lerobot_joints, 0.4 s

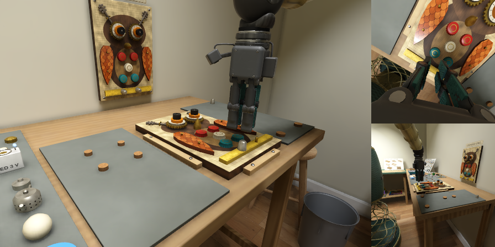R joints 141 48 49 132 -65 -70 48, 524 -179 866, 0 0 -100, 34 -94 0, 20. Torso joints 426. Camera 288 202 1008, 69 -64 -34, -67 -74 3
{"j1.pos": 140.8, "j2.pos": 48.2, "j3.pos": 48.9, "j4.pos": 132.5, "j5.pos": -65.4, "j6.pos": -70.3, "j7.pos": 47.9, "grip.pos": 18, "t1.pos": 425.7}

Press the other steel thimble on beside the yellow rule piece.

{"j1.pos": 139.2, "j2.pos": 52.0, "j3.pos": 46.6, "j4.pos": 123.1, "j5.pos": -66.8, "j6.pos": -74.4, "j7.pos": 36.6, "grip.pos": 24, "t1.pos": 425.2}
